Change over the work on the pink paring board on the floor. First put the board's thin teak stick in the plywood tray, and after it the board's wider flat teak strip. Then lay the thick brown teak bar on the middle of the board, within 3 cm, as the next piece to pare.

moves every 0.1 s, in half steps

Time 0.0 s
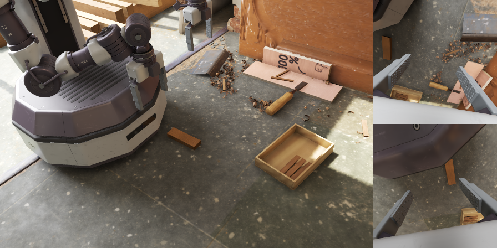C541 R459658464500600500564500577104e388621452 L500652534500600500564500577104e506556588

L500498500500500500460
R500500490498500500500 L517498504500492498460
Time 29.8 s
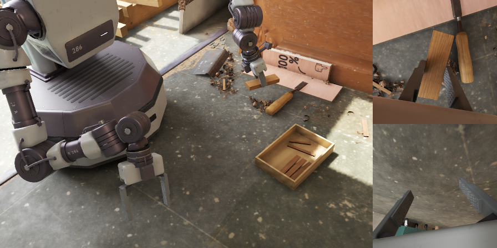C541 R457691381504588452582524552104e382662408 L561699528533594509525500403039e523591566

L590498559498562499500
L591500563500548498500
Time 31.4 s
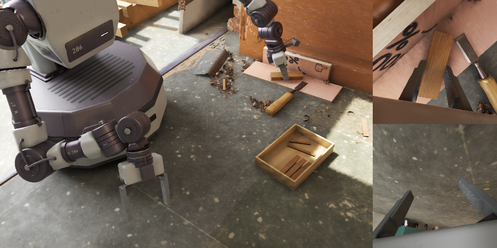C541 R456691381504588452582524552104e382662408 L588711551534594497491500400039e521600568

L500504498500500500514
hold
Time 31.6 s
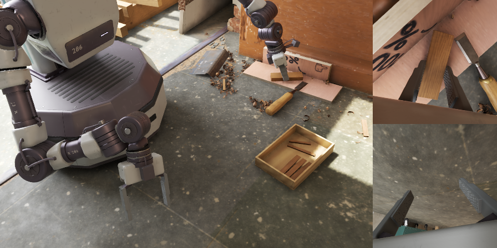C541 R457691381504588452582524552104e382662408 L588712550534594497491500400039e521601567

hold
hold
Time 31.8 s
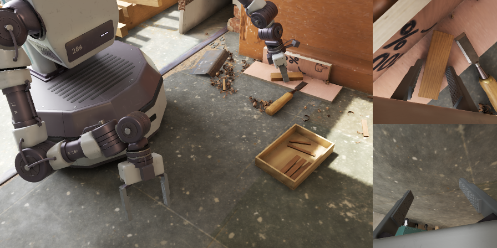C541 R457691381504588452582524552104e382662408 L588712550534594497491500400053e521601567

hold
hold
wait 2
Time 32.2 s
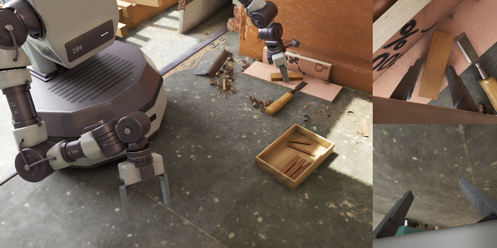C541 R457691381504588452582524552104e382662408 L588712550534594497491500400053e521601567

L500472500
L496444501500500500522
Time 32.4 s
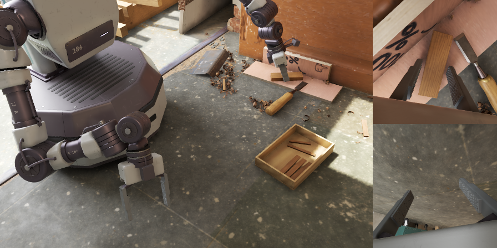C541 R457691381504588452582524552104e382662408 L588709550534594497491500400053e521600568

L485416495
L467410491
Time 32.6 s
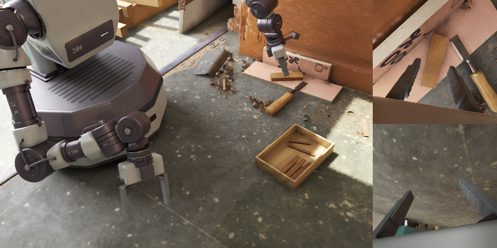C541 R457691381504588452582524552104e382662408 L586700550534594497491500400063e519595572

L445416482
L430432479
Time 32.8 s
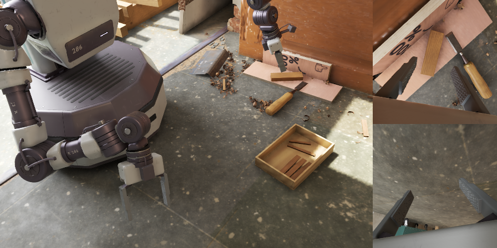C541 R456691381504588452582524552104e382662408 L581693548534594497491500400075e516590579

L431450479
L443464484
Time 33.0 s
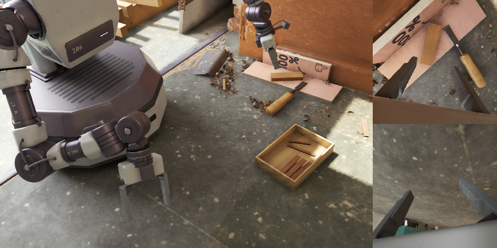C541 R456691381504588452582524552104e382662408 L574688546534594497491500400075e513588584

L467480489
hold
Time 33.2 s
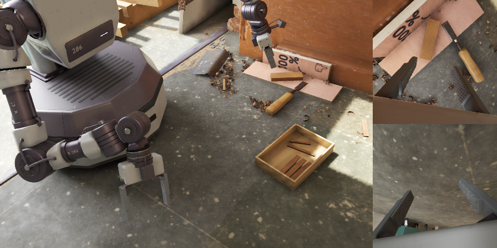C541 R456691381504588452582524552104e382662408 L571686545534594497491500400075e511588587

L498498499
hold
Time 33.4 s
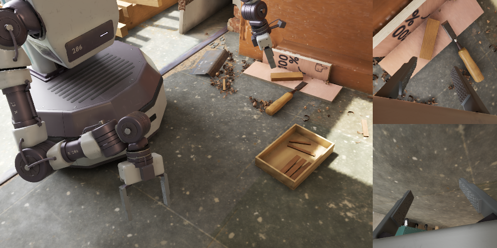C541 R456691381504588452582524552104e382662408 L571687545534594497491500400075e511588586

hold
hold
